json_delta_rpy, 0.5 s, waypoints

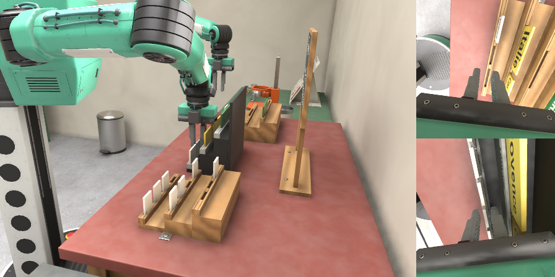R 481 -137 859, 0 1 -100, 94 -34 0, 20. L 583 227 957, 0 -1 -100, 94 -34 0, 20. Base. Camera 436 -1063 1223, 8 93 -35, 100 -8 2

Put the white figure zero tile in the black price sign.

{"right": {"position": {"x": -2.9, "y": -3.3, "z": 22.4}, "rotation": {"roll": 0.1, "pitch": 0.1, "yaw": 0.0}}, "left": {"position": {"x": 0.2, "y": 0.1, "z": -0.5}, "rotation": {"roll": 0.1, "pitch": 0.0, "yaw": 0.0}}, "base": {"forward": 0.0, "left": -0.1, "turn_left": 0.0}}
